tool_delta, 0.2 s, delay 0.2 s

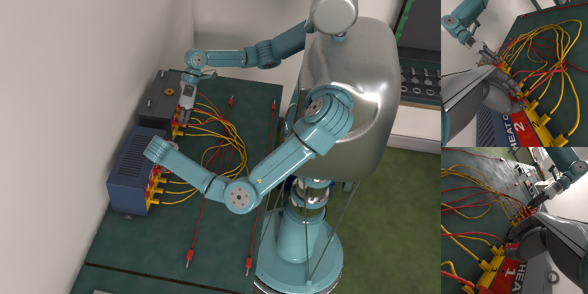R -105 1146 1208, -23 97 4, -13 1 -99, 22, tips 15 28 125, 24 65 125, 7 66 125. L -150 1145 968, -22 98 5, -28 -1 -96, 22, tips 15 -28 124, 24 -65 125, 6 -65 126. Base. Camera 2048, 2 73 68, 100 -3 0

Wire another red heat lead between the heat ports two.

R535480457505489531501t500500500i500500500m500500500 L535519458494490468500t500500500i500500500m500500500 B500500500
